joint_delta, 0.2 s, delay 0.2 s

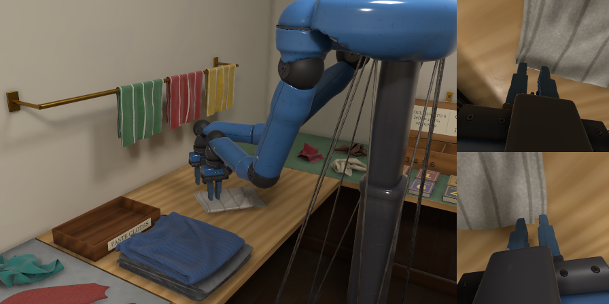R joints -13 32 57 1 -88 -132, 613 -90 66, 2 2 -100, 58 82 3, 19. L joints -29 17 82 -2 -98 -7, 487 0 66, 2 2 -100, -57 -82 -3, 19. Torso joints 751. Base. Camera -350 1236 769, 50 -80 -33, -84 -54 2

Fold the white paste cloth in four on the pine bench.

R498531395481551534517 L516519422530553457517 B500500500
